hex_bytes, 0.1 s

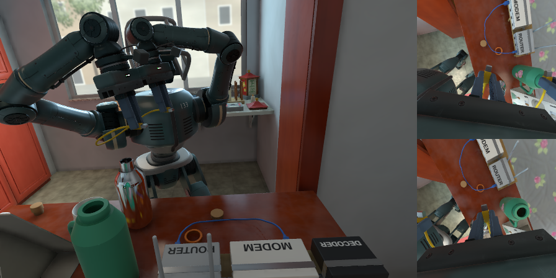R -183 154 516, 21 98 -7, -22 -2 -98, 14. L -137 152 649, 22 97 -11, -45 0 -89, 14. Base. Camera 533, -2 37 93, 100 6 0

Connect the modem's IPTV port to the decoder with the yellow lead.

8A37F38697DD83A882FFF9087F78907DE847876FF9800800800
